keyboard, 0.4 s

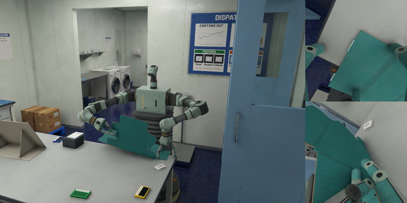R -260 621 1479, 90 42 -13, -42 91 6, 28, tips 0 34 130, 13 12 155, -13 8 154. L 103 804 1496, 0 100 2, -72 1 -70, 125, tips 0 71 146, 61 -35 146, -60 -36 146. Base. Camera 1619, 0 26 97, 100 -1 0

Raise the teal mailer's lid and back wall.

R> d40 f17 w37 q6 j1 middle 1 -1 0 L> z2
